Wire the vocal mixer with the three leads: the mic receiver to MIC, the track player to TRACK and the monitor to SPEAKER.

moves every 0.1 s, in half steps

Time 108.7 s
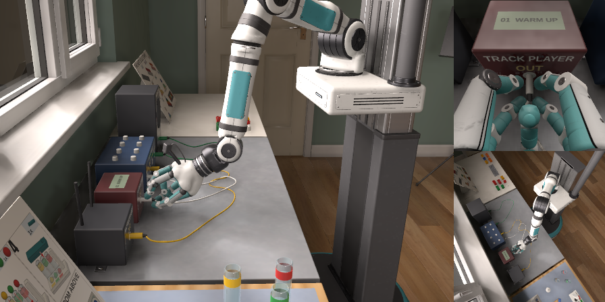C521 R454645544419559496545566561027t500474647i523492647m502517647r512483593l484502648e528511566

Rm505496499l501494499
Rl503497499
Rl502498499
hold
hold
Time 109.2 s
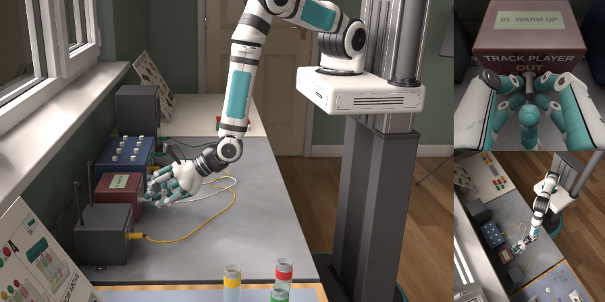C521 R455645544419559496545566561027t500474647i523492647m509514647r512483593l484495647e528511566

R523478502t500501500i501500500m506507500r483524544l491497500
R545454504t500497500i505498500m508510500r471540553l488496500
R562434503t500493500i508497500m509512500r472539544l485495500
R572428506t500490500i510497500m508511500r476532520l486496500
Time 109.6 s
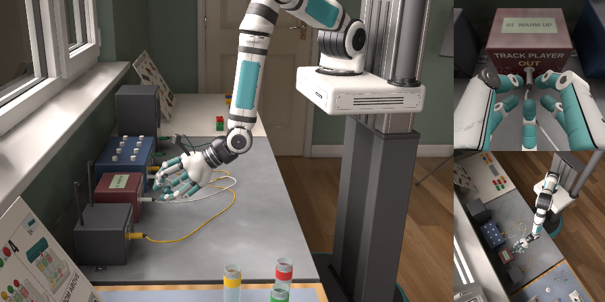C521 R463637544419559496545566561031t500471647i527491647m516522647r491513641l475492647e534502566

R576424505t500489500i511496500m508510500r486520506l487496500
R575424506t500489500i512496500m508510500r489515502l488496500
R569428505t500489500i512496500m508510500r492512501l488496500
R563436505t500489500i512496500m507510500r492510500l489496500
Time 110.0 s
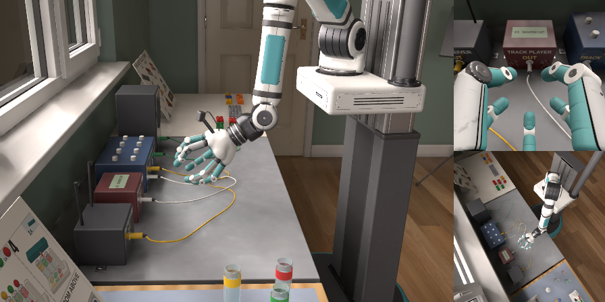C521 R479621545419559496545566561068t500458647i540487647m525533647r476534647l460487647e547486568

R552446504t500489500i512496500m507510500r493510500l489496500
R541458503t500489500i511497500m507510500r493510500l489496500
R523476502t500488500i511497500m507510500r493510500l488496500
R508492504t500488500i511496500m507510500r493510500l488496500
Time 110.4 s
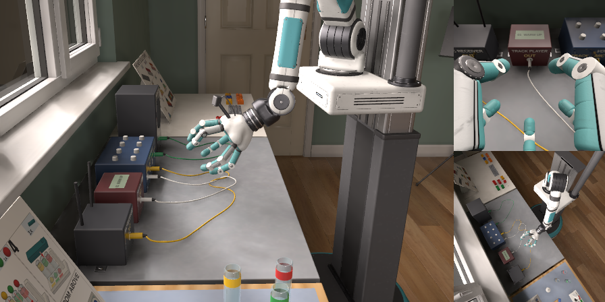C521 R487613545419559496545566561095t500444647i553483647m533545647r467545647l447483647e555478571

Rt500488500i512496500m507510500r493510500l488496500
Rt500489500i512496500m507510500r493510500l488496500
Rt500489500i512496500m507510500r493510500l489496500
Rt500489500i511496500m507510500r493510500l489497500
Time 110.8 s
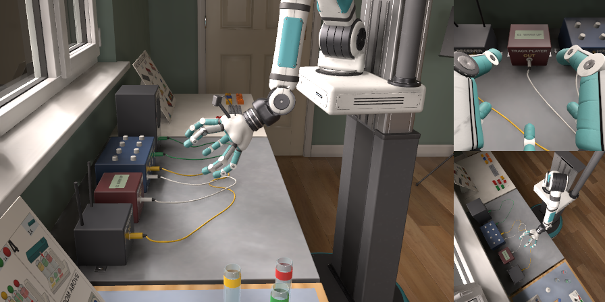C521 R487613545419559496545566561124t500429647i567478647m541556647r459557647l433478647e555478571

Rt500488500i511497500m507510500r493509500l489497500
Rt500490500i511497500m507509500r493509500l489497500
Rt500492500i511497499m507509499r493509499l489496499
Rt500492499i509497499m505507499r495507499l491497499
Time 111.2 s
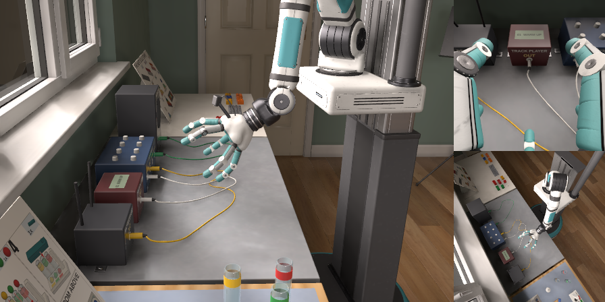C521 R487613545419559496545566561153t500416647i581474647m550568647r450569647l420474647e555478571

Rt500494500l495498500
Rt500496500i502499500
hold
hold
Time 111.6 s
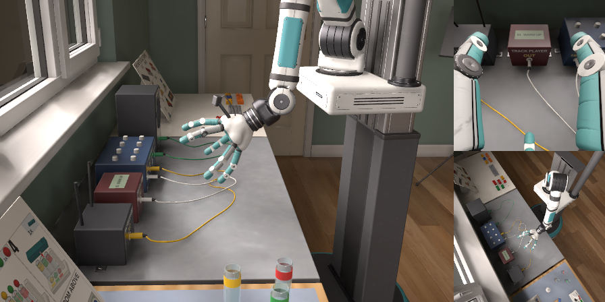C521 R487613545419559496545566561158t500410647i586472646m553573646r447572646l414472647e555478571

hold
hold
hold
hold
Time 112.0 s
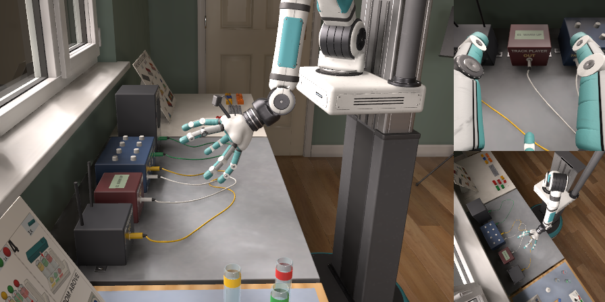C521 R487613545419559496545566561158t500410647i586472646m553573646r447573646l414472647e555478571

hold
hold
hold
hold
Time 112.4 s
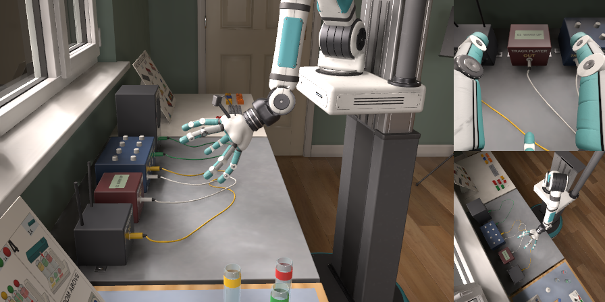C521 R487613545419559496545566561158t500410647i586472646m553573646r447573646l414472647e555478571

done
